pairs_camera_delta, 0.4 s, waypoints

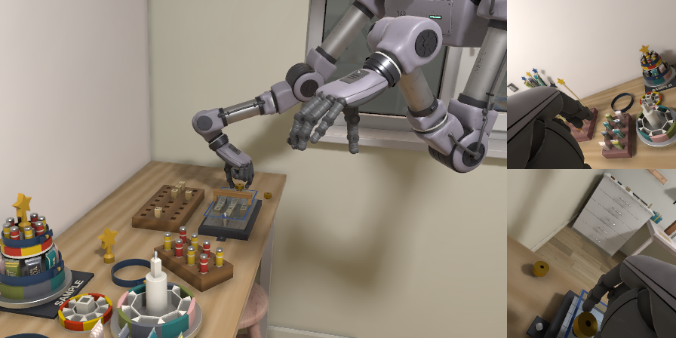R -43 49 1510, -1 95 33, 98 8 -21, 17, tips 15 24 124, 22 69 125, 5 44 74, -11 40 66, -27 38 59. L 122 -43 824, -21 94 27, 92 9 39, 96, tips 15 12 123, 26 -105 124, 5 -106 125, -16 -106 122, -40 -102 103. Base. Camera 620, 5 -94 -33

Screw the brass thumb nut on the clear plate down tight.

R: position x=+0 y=-1 z=-2 rotation rx=+1.3 ry=-13.0 rz=-5.1 grip=+1 thumb thumb_x=+0 thumb_y=+0 thumb_z=+0 index index_x=+0 index_y=+0 index_z=+0 middle middle_x=+0 middle_y=+0 middle_z=+0 ring ring_x=+0 ring_y=+0 ring_z=-1 little little_x=+0 little_y=+0 little_z=+0 | L: position x=+0 y=+0 z=+0 rotation rx=+0.1 ry=+0.0 rz=+0.0 | base forward=+0 left=+0 turn_left=+0.0
